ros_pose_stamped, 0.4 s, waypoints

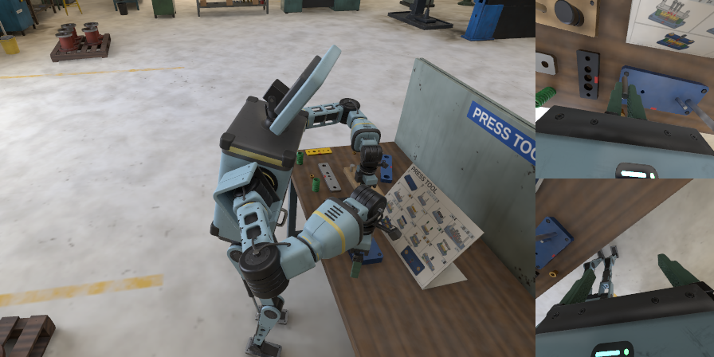R 345 -350 317, 0 0 -100, 0 -100 0, 110. L 388 172 141, 0 0 -100, 38 -93 0, 11. Base. Camera 250 -1042 1087, -18 78 -60, 97 23 0
right_pose: {position: {x: 0.3448, y: -0.3497, z: 0.3170}, orientation: {x: -1.000, y: 0.000, z: -0.001, w: 0.002}}
right_gripper: {position: 0.1100}
left_pose: {position: {x: 0.3879, y: 0.1724, z: 0.1409}, orientation: {x: -0.981, y: -0.192, z: 0.000, w: 0.001}}
left_gripper: {position: 0.0106}
base: {forward: 0.0000, left: 0.0000, turn_left: 0.000}

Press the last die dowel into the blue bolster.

right_pose: {position: {x: 0.3446, y: -0.3497, z: 0.3172}, orientation: {x: -1.000, y: 0.000, z: -0.002, w: 0.003}}
left_pose: {position: {x: 0.3662, y: 0.0952, z: 0.1145}, orientation: {x: -0.981, y: -0.192, z: 0.002, w: -0.002}}
left_gripper: {position: 0.0000}
base: {forward: -0.0002, left: 0.0000, turn_left: 0.000}
